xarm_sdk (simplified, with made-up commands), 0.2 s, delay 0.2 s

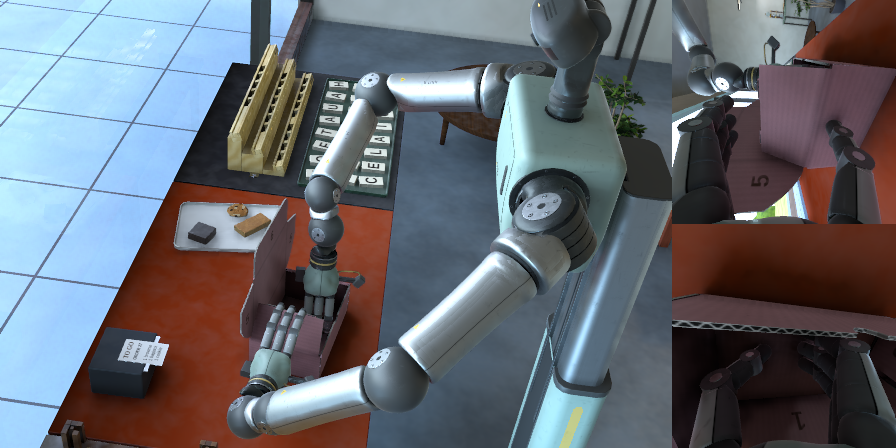R 457 -37 25, -1 19 -98, -7 98 19, 30, tips 0 -24 144, 23 23 146, 0 23 146, -23 23 146. L 504 130 125, -16 -98 -8, 2 8 -100, 108, tips 0 61 149, 23 -65 149, 0 -65 149, -23 -65 149. Base. Camera 367 1333 1344, 4 -80 -60, -99 -11 8
right.set_servo_cartesian([456.9, -37.2, 24.8, 169.2, 0.4, -176.3])
right.set_gripper_position(200)
right.move_thumb(0.0, -24.1, 144.4)
right.move_index(23.0, 23.3, 146.5)
right.move_middle(0.0, 23.2, 146.3)
right.move_ring(-23.0, 23.4, 146.2)
left.set_servo_cartesian([503.5, 129.9, 125.1, -94.8, 0.6, 171.0])
left.set_gripper_position(727)
left.move_thumb(0.0, 60.9, 149.2)
left.move_index(23.0, -64.9, 149.0)
left.move_middle(0.0, -64.7, 149.0)
left.move_ring(-23.0, -64.9, 149.0)
base.move(0.0, 0.0, 0.0)

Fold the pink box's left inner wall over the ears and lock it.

right.set_servo_cartesian([457.1, -38.6, 17.7, 168.7, 0.3, -176.2])
right.set_gripper_position(254)
right.move_thumb(0.0, -32.0, 147.3)
right.move_index(23.0, 23.4, 146.5)
right.move_middle(0.0, 22.8, 146.4)
right.move_ring(-23.0, 22.9, 146.2)
left.set_servo_cartesian([503.9, 125.0, 112.3, -95.2, 0.5, 171.0])
left.set_gripper_position(629)
left.move_thumb(0.0, 51.6, 148.1)
left.move_index(23.0, -59.0, 148.9)
left.move_middle(0.0, -58.2, 148.8)
left.move_ring(-23.0, -58.4, 148.8)
